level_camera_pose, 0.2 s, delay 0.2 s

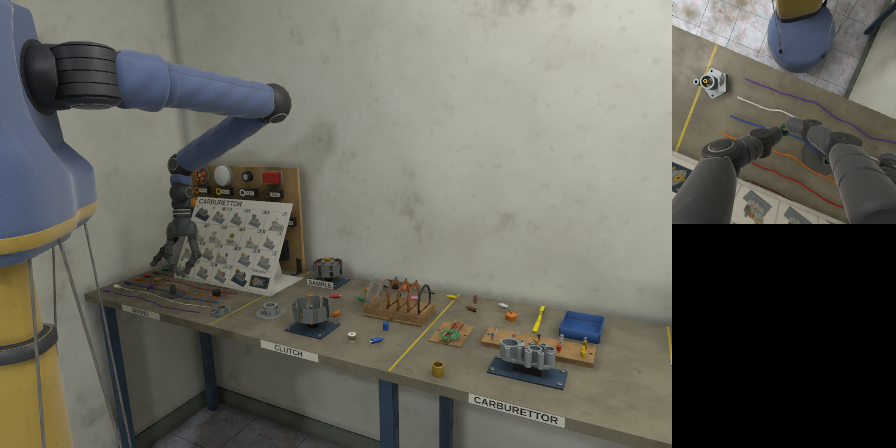R -556 506 1624, -2 98 -20, -98 2 20, 60, tips 0 -14 177, 15 11 178, -15 126 155. Base. Camera 632, -1 22 97, 100 4 0
R361626656498598480402502520060t500500500i500500500m500500500 B500500500

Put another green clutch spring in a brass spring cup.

R383625644499597477403504523045t500509496i500487495
